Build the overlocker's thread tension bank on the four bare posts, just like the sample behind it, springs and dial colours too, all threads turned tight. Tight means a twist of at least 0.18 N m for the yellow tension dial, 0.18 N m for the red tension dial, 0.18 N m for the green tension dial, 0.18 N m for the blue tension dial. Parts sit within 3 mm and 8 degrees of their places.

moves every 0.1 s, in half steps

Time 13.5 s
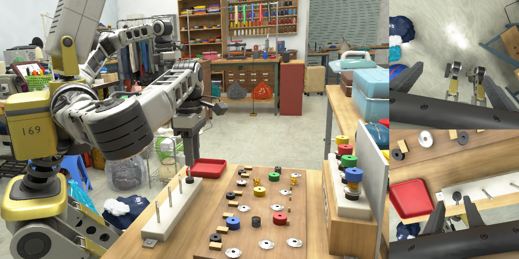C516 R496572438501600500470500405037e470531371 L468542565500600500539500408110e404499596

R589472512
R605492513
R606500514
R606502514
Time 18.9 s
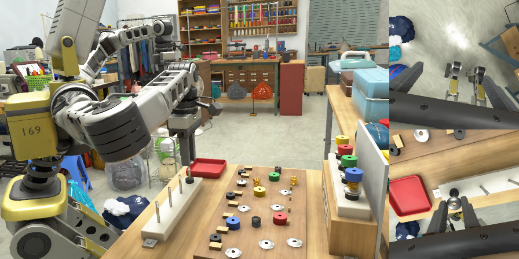C516 R491574438500600500470500405025e468532371 L468542565500600500539500408110e404499596

R500504500
R502510501
R500514500
R500514500
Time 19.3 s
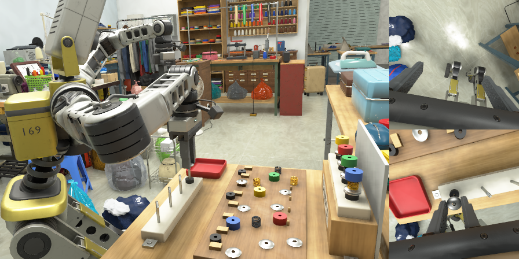C516 R492576438500600500470500405025e468532371 L468542565500600500539500408110e404499596

R500514500
R500514500
R500512500
R500508500
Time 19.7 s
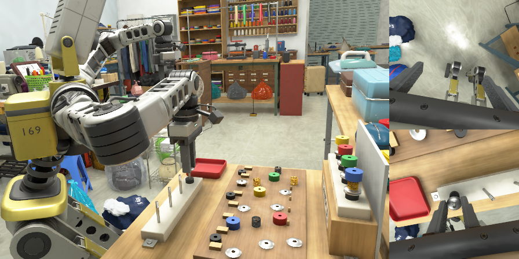C516 R492578438500600500470500405025e468533370 L468542565500600500539500408110e404499596

R500504500
hold
hold
R500508500
R500516500
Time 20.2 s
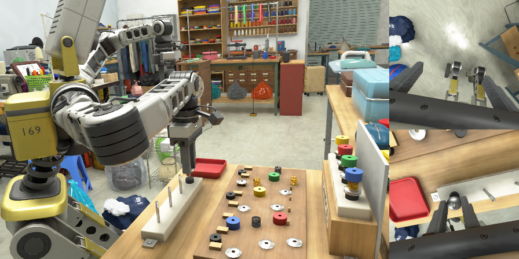C516 R492579438500600500470500405025e468533370 L468542565500600500539500408110e404499596

R500520500
R500520500
R500516500
R500510500500500500510
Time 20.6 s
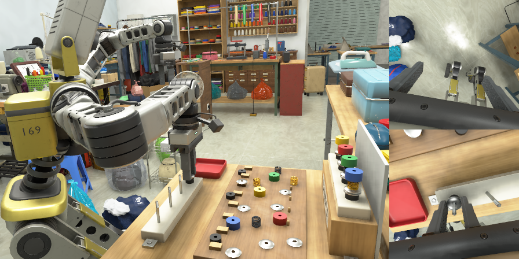C516 R492583438500600500470500405025e468534370 L468542565500600500539500408110e404499596

hold
hold
hold
R500498500
R500482500
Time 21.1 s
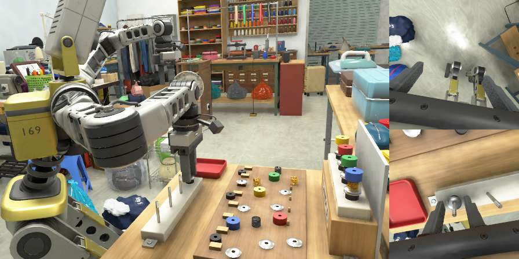C516 R492584438500600500470500405035e468534370 L468542565500600500539500408110e404499596

R503464500
R514442499
R531432497
R559450498e520470517
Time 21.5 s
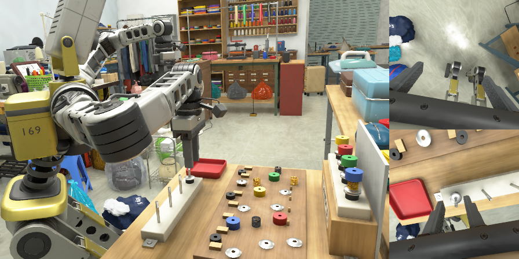C516 R495573438500600500470500405035e469531371 L468542565500600500539500408110e404499596

R586478497
R600496496
R599510495
R588526496
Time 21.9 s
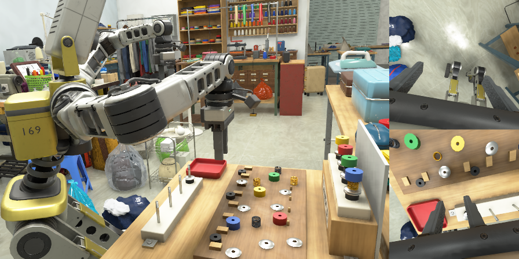C516 R515570437500600500470500405035e476526377 L468542565500600500539500408110e404499596

R569542496
R541542498
R517536499
R503522500
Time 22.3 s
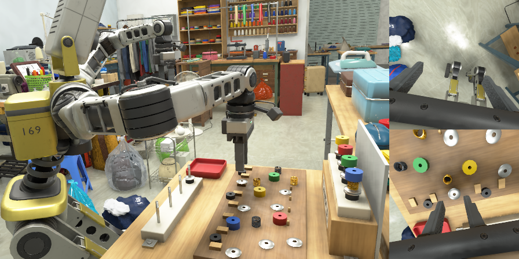C516 R525578436500600500470500405035e480527380 L468542565500600500539500408110e404499596

R500514500
hold
hold
hold
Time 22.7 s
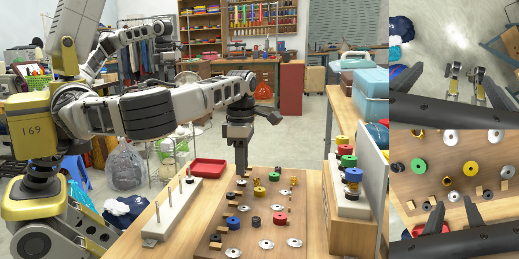C516 R525580436500600500470500405035e480528380 L468542565500600500539500408110e404499596

R498516499
R498530499e498500499
R500534500
R500526500
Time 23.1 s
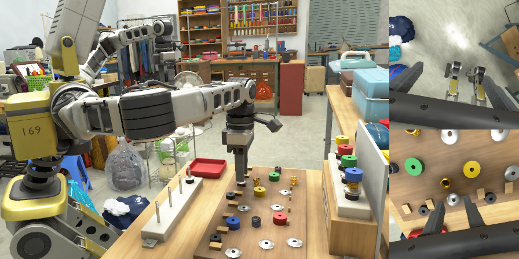C516 R525585436500600500470500405035e479528380 L468542565500600500539500408110e404499596

R500518500
R500510500
hold
hold
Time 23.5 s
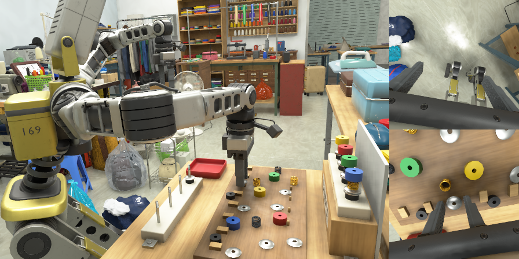C516 R525588436500600500470500405035e479529380 L468542565500600500539500408110e404499596

R500500500500500500464
hold
hold
hold
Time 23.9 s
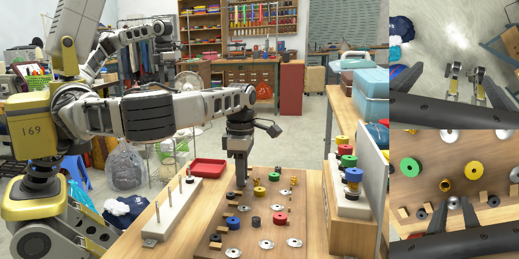C516 R525588436500600500470500405026e479529380 L468542565500600500539500408110e404499596

R500496500
R500478500
R494454500
R473432501
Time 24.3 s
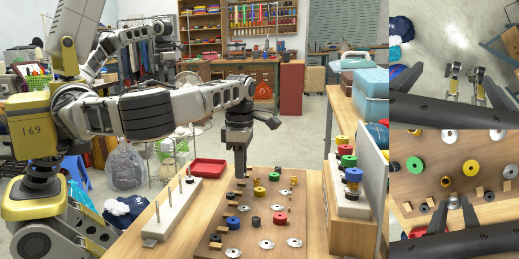C516 R523581436500600500470500405026e479528380 L468542565500600500539500408110e404499596

R446422502
R417442506
R398470506
R397492504
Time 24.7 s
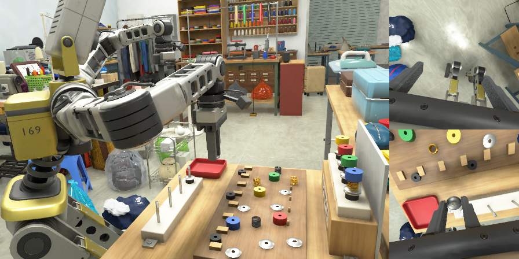C516 R508571437501600500470500405026e473528375 L468542565500600500539500408110e404499596

R404502505
R431510504
R456514502
R480514502
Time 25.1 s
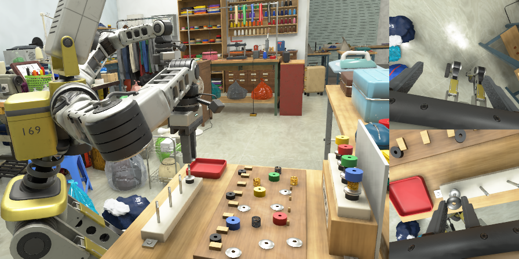C516 R492572438501600500470500405026e469531371 L468542565500600500539500408110e404499596

R493512502
hold
R500502500
hold
hold
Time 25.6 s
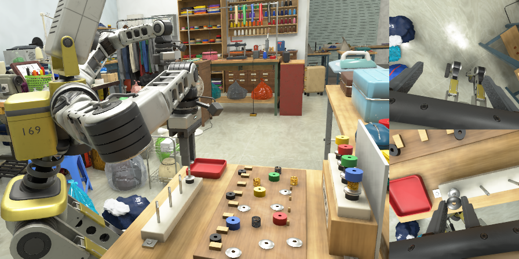C516 R492573438500600500470500405026e469532371 L468542565500600500539500408110e404499596

R500504500
R500510500
R500514500
R500514500
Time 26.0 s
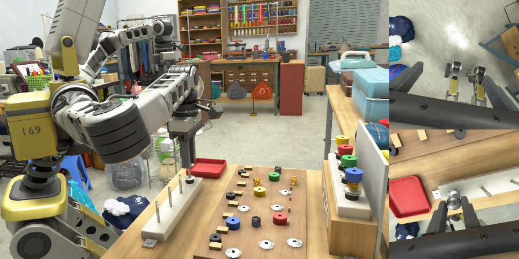C516 R492575438500600500470500405026e468532371 L468542565500600500539500408110e404499596

R498514499
R498514499
R500512500
R500508500
